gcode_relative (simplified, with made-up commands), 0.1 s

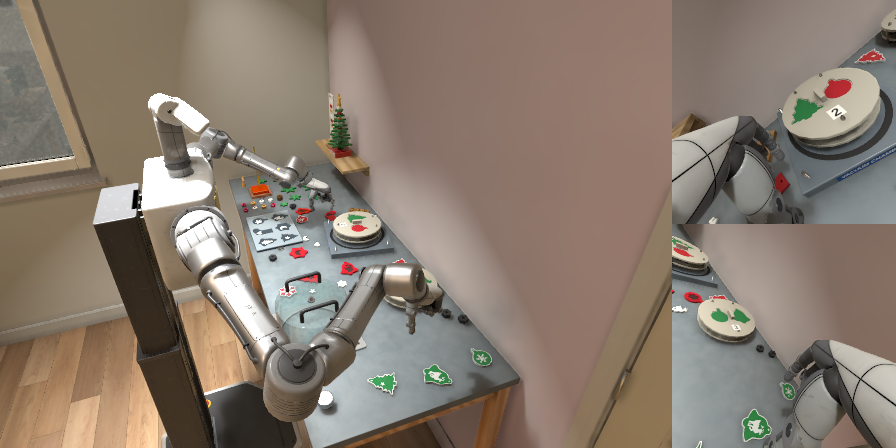R 574 -377 1033, 0 0 -100, 91 42 0, 52, tips 11 4 134, 17 98 136, 7 47 80, -11 43 71. L 586 506 911, -1 -1 -100, -99 13 1, 44, tips 12 -9 134, 16 -92 135, 7 -47 80, -11 -43 71. Base. Camera 102 -1091 1845, 28 81 -52, 94 -34 -3

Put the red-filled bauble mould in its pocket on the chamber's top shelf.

T1 G91 G1 X0.0 Y0.0 Z0.0 A0.0 B0.0 C0.0 S52.1
T2 G91 G1 X-9.0 Y12.7 Z-6.5 A0.0 B-0.1 C8.2 S44.3
